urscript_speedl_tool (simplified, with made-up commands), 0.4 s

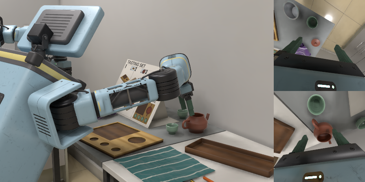R 215 473 1573, 26 96 6, -23 0 97, 84. L -361 413 1787, 0 100 0, -71 0 70, 110. Base. Camera 579, 0 24 97, 100 0 0

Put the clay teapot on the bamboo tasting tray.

right: speedl(in_tool([-0.022, 0.004, 0.009, -0.04, -0.01, -0.13]), a=5)
right: rq_move(7)
left: speedl(in_tool([0.000, 0.000, 0.000, 0.00, 0.00, 0.00]), a=5)
left: rq_move(0)
set_base([0.000, 0.000, 0.000])
